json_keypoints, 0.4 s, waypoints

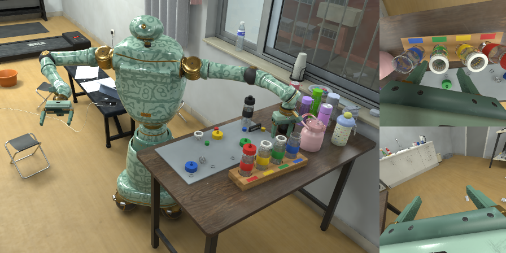R 558 -310 975, 92 25 -30, 26 -97 -1, 110. L 350 722 951, 1 0 -100, 42 -91 0, 72. Base. Camera 1776 475 1840, -84 -11 -54, -17 98 6
{"right": {"points": [447.4, -340.5, 1011.0, 541.1, -247.7, 976.0, 574.8, -373.2, 974.9]}, "left": {"points": [349.6, 722.3, 1071.1, 369.6, 680.3, 951.3, 331.1, 764.4, 951.0]}, "base": [0.0, 0.0, 0.000]}

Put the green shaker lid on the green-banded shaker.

{"right": {"points": [448.2, -340.7, 1011.1, 541.3, -247.2, 976.0, 575.9, -372.5, 975.0]}, "left": {"points": [318.0, 692.7, 1086.9, 341.5, 643.6, 967.6, 297.0, 739.3, 966.1]}, "base": [0.2, 0.1, 0.000]}
